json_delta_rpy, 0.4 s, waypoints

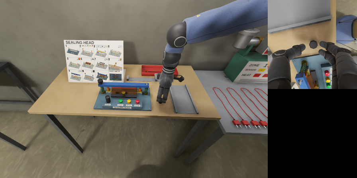R 604 -214 61, 0 0 -100, -93 37 0, 44, tips 0 -34 177, 15 32 178, -15 33 178. Base. Head -4 43. Camera 138 -11 574, 72 -5 -69, -7 -100 0

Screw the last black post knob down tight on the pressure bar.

{"arm": {"position": {"x": 0.0, "y": -0.5, "z": -34.0}, "rotation": {"roll": 0.0, "pitch": 0.0, "yaw": -0.2}, "thumb": {"thumb_x": 0.0, "thumb_y": -0.1, "thumb_z": 0.0}, "index": {"index_x": 0.0, "index_y": 0.8, "index_z": -0.1}, "middle": {"middle_x": 0.0, "middle_y": -0.5, "middle_z": -0.1}}}
